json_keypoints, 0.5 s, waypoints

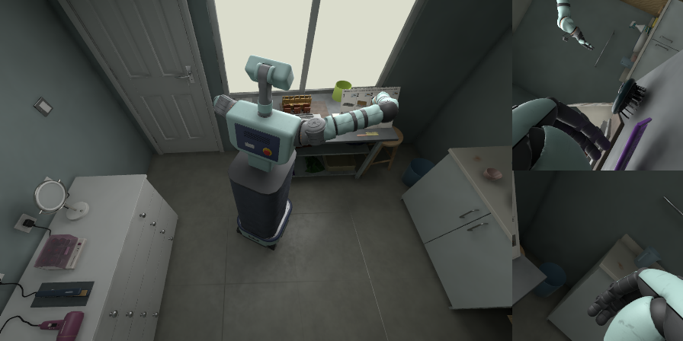R 545 -556 1070, 12 0 -99, 48 -87 6, 30, tips 13 18 104, 17 60 105, 4 61 105. L 423 230 788, 43 -50 -75, -16 78 -61, 29, tips 12 -13 105, 18 -55 105, 3 -55 106. Base. Camera -684 -330 1996, 49 28 -82, 45 -89 -4
{"right": {"points": [531.0, -555.8, 1188.7, 533.0, -533.7, 1068.1, 557.2, -577.7, 1070.9], "thumb": [13.0, 17.8, 104.4], "index": [17.3, 60.4, 105.2], "middle": [3.7, 60.9, 105.5]}, "left": {"points": [371.5, 290.0, 878.8, 418.8, 249.0, 773.6, 426.9, 210.9, 803.4], "thumb": [12.1, -13.1, 105.3], "index": [17.5, -54.7, 105.4], "middle": [2.9, -54.8, 105.7]}, "base": [0.0, 0.0, 0.000]}

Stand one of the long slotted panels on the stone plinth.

{"right": {"points": [531.2, -554.6, 1189.4, 533.2, -532.6, 1068.8, 557.4, -576.6, 1071.7], "thumb": [13.0, 17.2, 104.4], "index": [16.7, 60.6, 105.3], "middle": [4.4, 61.0, 105.7]}, "left": {"points": [358.4, 306.9, 898.9, 405.8, 263.6, 795.2, 413.0, 229.7, 821.9], "thumb": [13.0, -20.7, 105.4], "index": [17.6, -55.3, 105.2], "middle": [2.9, -54.7, 105.7]}}
